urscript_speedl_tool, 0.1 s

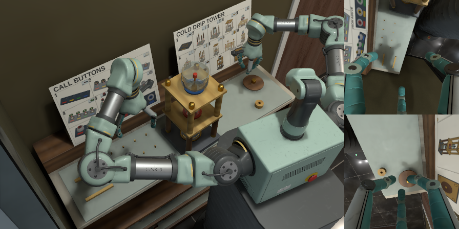R 341 1162 1167, -1 100 -1, 15 1 99, 31, tips 0 -23 146, 20 11 147, -20 12 146. L -128 974 724, 0 100 0, 98 0 -19, 114, tips 0 65 146, 57 -33 147, -57 -32 147. Base. Camera 1345, 0 79 61, 100 0 0

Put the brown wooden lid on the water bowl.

speedl(in_tool([-0.106, 0.140, 0.193, 0.00, 0.00, 0.00]), a=5) # right
rq_move(200) # right
set_thumb([0.000, 0.000, 0.000]) # right
set_index([0.000, 0.000, 0.000]) # right
set_middle([0.000, 0.000, 0.000]) # right
speedl(in_tool([0.000, 0.000, 0.000, 0.00, 0.00, 0.00]), a=5) # left
rq_move(49) # left
set_thumb([0.000, 0.000, 0.000]) # left
set_index([0.000, 0.000, 0.000]) # left
set_middle([0.000, 0.000, 0.000]) # left
set_base([0.000, 0.000, 0.00])
